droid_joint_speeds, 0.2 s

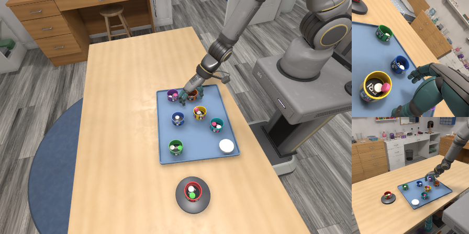R joints 12 28 1 128 -42 -16 27, 457 -22 62, 0 0 -100, 99 12 0, 65, tips 13 1 104, 20 78 105, 5 78 105. Torso joints 551. Base. Camera 597 437 606, -8 -58 -81, -97 23 -6

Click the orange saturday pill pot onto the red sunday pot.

[0.49, 0.06, 0.02, -0.01, -0.56, -0.14, 0.19, 0.20, 0.000, 0.000, 0.000, 0.000, 0.000, 0.000, 0.000, 0.000, 0.000, 0.000, 0.000, 0.000, 0.00]
